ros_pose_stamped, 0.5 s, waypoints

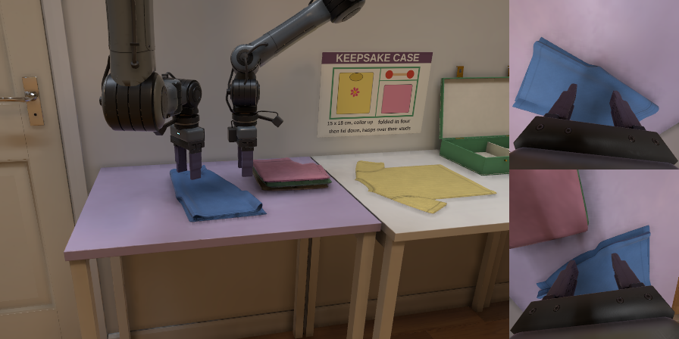R 351 8 83, 0 0 -100, -100 3 0, 62. L 355 163 82, 0 0 -100, 89 46 0, 62. Base. Camera -693 200 455, 92 -19 -33, -20 -98 1
right_pose: {position: {x: 0.3514, y: 0.0083, z: 0.0829}, orientation: {x: 0.697, y: -0.717, z: 0.001, w: 0.001}}
right_gripper: {position: 0.0625}
left_pose: {position: {x: 0.3549, y: 0.1627, z: 0.0822}, orientation: {x: 0.519, y: 0.855, z: 0.001, w: 0.001}}
left_gripper: {position: 0.0619}
base: {forward: 0.0000, left: 0.0000, turn_left: 0.000}

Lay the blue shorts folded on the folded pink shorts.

right_pose: {position: {x: 0.3462, y: 0.0372, z: 0.0539}, orientation: {x: 0.719, y: -0.695, z: 0.000, w: 0.002}}
left_pose: {position: {x: 0.3411, y: 0.1693, z: 0.0538}, orientation: {x: 0.693, y: 0.721, z: 0.002, w: 0.001}}
base: {forward: 0.0000, left: 0.0002, turn_left: 0.000}
